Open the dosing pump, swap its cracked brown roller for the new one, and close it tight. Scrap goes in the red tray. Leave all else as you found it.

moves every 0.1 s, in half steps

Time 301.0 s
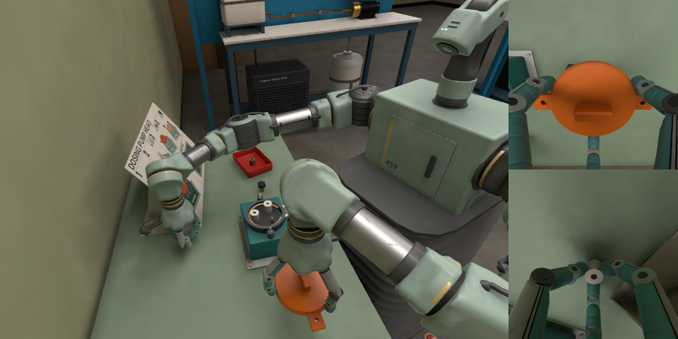C537 R441660375500600500480500598020t500483646i516509646m485509646e487605429 L516627318500600500566499424106t500561647i553470647m447470647e569583275

R542396497499502498500
R554378496499506498500
R569376497499514498500e496428522 Le497502502
R589388497500524500500
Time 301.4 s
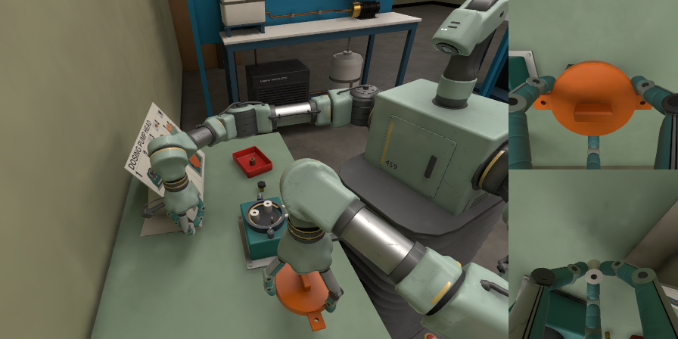C537 R448643374500600500483500598020t500483646i516509646m485509646e486596433 L516627318500600500566499424106t500561647i553470647m447470647e569583275

R609406500500534500500
R628430503500538500500e501468539
R640450505500540497500
R646470508500540497500
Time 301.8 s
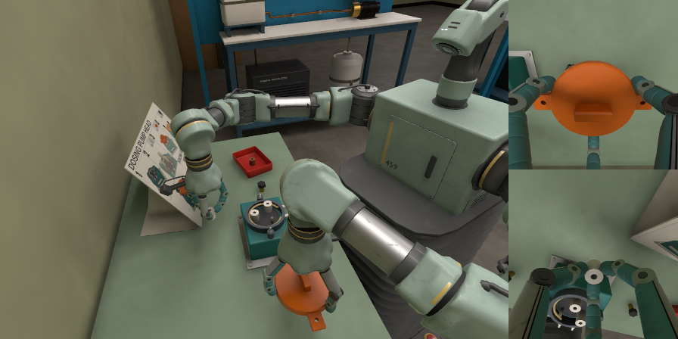C537 R466631374499600499501501600020t500483646i516509646m485509646e486590440 L516627318500600500566499424106t500561647i553470647m447470647e569583275

R649484508500540497500e500506517
R651492507500538497500e500512510
R649496508500534497500e499512496
R633504507500530497500e499516488
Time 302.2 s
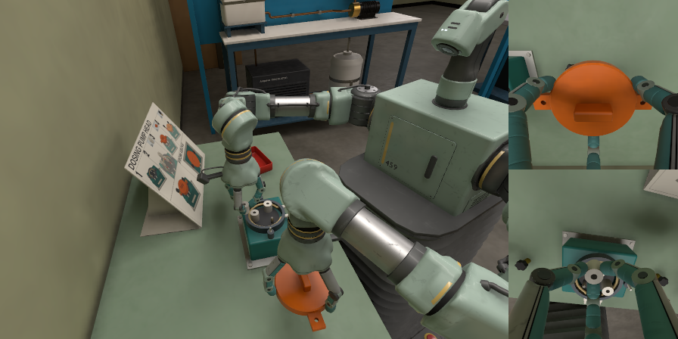C537 R489629375499600499522501598020t500483646i516509646m485509646e486591442 L516627318501600500566499424106t500561647i553470647m447470647e569583275

R611514506499524498500e498524484
R577528504
R544536503
R520528500
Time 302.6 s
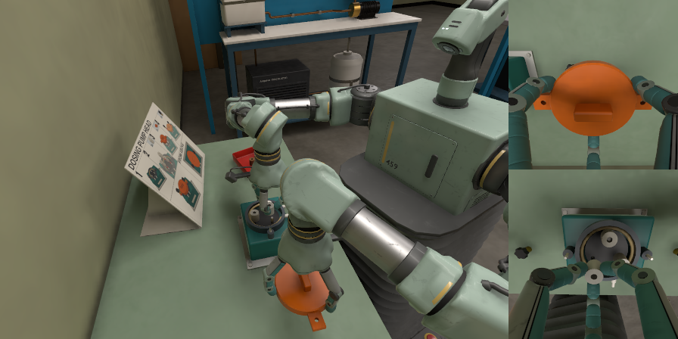C537 R503633376500600499532501595020t500483646i516509646m485509646e486595441 L516627318500600500566499424106t500561647i553470647m447470647e569583275

R508514501502502499500
R504504499
hold
hold
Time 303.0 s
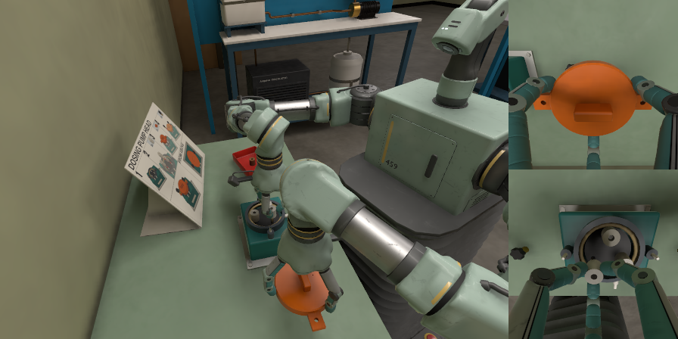C537 R504635376500600500533500594020t500483646i516509646m485509646e486596440 L516627318500600500566499424106t500561647i553470647m447470647e569583275

R503498500
Rt500506498i492496497m508496497
Rt500510495i488493494m512494494
R502500499t500511495i486493494m514493493
R502504499
